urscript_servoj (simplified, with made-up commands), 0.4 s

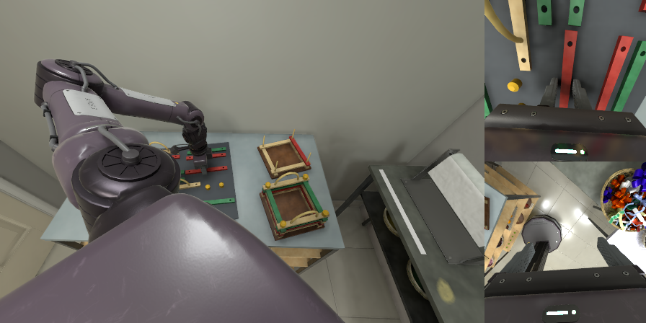R joints 1 138 13 118 -73 47 131, 381 -342 414, 0 0 -100, 0 -100 0, 110. L joints 68 95 -107 97 -51 -2 58, 287 535 25, 0 0 -100, 53 85 0, 26. Torso joints 811. Base. Head 50 52. Camera 102 59 695, 39 47 -79, 77 -64 0
right: servoj([0.0119, 2.4028, 0.2306, 2.0556, -1.2747, 0.8214, 2.2827])
right: rq_move(0)
left: servoj([1.1955, 1.6603, -1.8732, 1.6855, -0.8888, -0.0384, 1.0207])
left: rq_move(196)
set_torso([0.811])
set_base([0.000, 0.000, 0.0000])
set_head([0.8739, 0.9061])

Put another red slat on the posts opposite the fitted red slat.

left: servoj([1.1852, 1.6456, -1.8805, 1.6694, -0.8725, -0.0332, 1.0210])
set_base([0.000, 0.000, 0.0003])
set_head([0.8718, 0.9064])
